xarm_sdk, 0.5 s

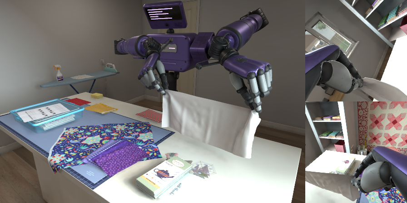R 810 478 286, 0 61 -79, 100 0 0, 0, tips 27 82 214, 28 106 217, 12 79 110, -17 75 98, -39 73 89. L 812 937 288, 0 42 -91, -57 -74 -35, 0, tips 26 -67 219, 30 -91 220, 11 -79 110, -18 -75 98, -39 -73 89. Camera 1711 1101 591, -74 -59 -32, -62 79 -2
right.set_servo_cartesian([809.6, 477.7, 286.2, 179.9, -37.8, 90.3])
right.set_gripper_position(0)
right.move_thumb(27.4, 82.5, 213.9)
right.move_index(28.2, 105.9, 216.9)
right.move_middle(11.5, 78.7, 109.7)
right.move_ring(-17.3, 75.3, 97.8)
right.move_little(-38.9, 73.1, 89.1)
left.set_servo_cartesian([811.8, 936.9, 288.2, -159.1, 13.7, -32.4])
left.set_gripper_position(0)
left.move_thumb(25.5, -67.3, 218.5)
left.move_index(29.7, -90.5, 220.0)
left.move_middle(11.0, -78.7, 109.9)
left.move_ring(-17.7, -74.7, 97.8)
left.move_little(-38.5, -73.0, 88.8)

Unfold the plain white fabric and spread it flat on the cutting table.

right.set_servo_cartesian([821.1, 491.8, 283.0, 179.7, -43.8, 90.0])
right.set_gripper_position(1)
right.move_thumb(29.6, 100.5, 205.9)
right.move_index(31.0, 86.7, 210.5)
right.move_middle(11.5, 78.7, 109.6)
right.move_ring(-17.5, 75.7, 97.3)
right.move_little(-37.9, 72.8, 89.1)
left.set_servo_cartesian([820.8, 949.4, 259.4, -158.6, 13.3, -30.5])
left.move_thumb(29.3, -101.1, 205.7)
left.move_index(35.0, -57.6, 205.9)
left.move_middle(11.0, -78.4, 110.1)
left.move_ring(-18.1, -75.3, 97.3)
left.move_little(-37.7, -72.9, 88.8)
